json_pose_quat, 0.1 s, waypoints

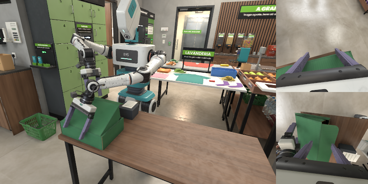R 510 12 194, 13 25 -96, -99 -7 -15, 83. L 721 53 75, 44 -19 -88, -3 -98 20, 114. Base. Camera 1123 663 558, -81 -46 -36, -50 87 2
{"right": {"position": [0.510, 0.012, 0.194], "rotation": [0.138, -0.731, 0.668, 0.037], "gripper": 0.083}, "left": {"position": [0.721, 0.053, 0.075], "rotation": [0.101, 0.969, 0.009, 0.224], "gripper": 0.114}, "base": [0.000, 0.000, 0.000]}

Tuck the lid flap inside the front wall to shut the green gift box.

{"right": {"position": [0.506, 0.012, 0.193], "rotation": [0.146, -0.730, 0.667, 0.035], "gripper": 0.084}, "left": {"position": [0.717, 0.053, 0.074], "rotation": [0.100, 0.970, 0.009, 0.221]}}
